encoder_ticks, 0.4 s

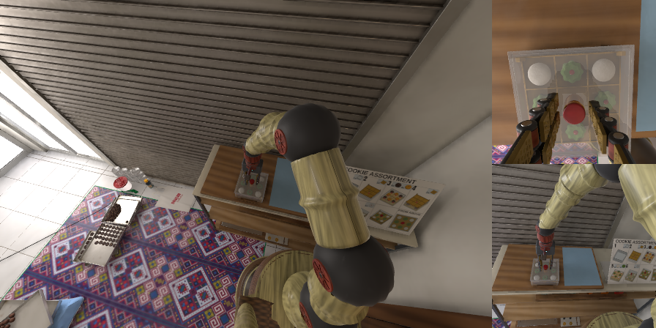R joints -27 20 34 95 -1 33 34, 500 231 103, 0 0 -100, -10 -99 0, 40. Torso joints 301. Base. Camera 35 184 945, 56 9 -83, 15 -99 -1
1740,2272,2429,3126,2040,2419,2431,40,301,0,0,2048

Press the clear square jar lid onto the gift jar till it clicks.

1740,2239,2412,3137,2041,2459,2430,40,301,0,0,2048
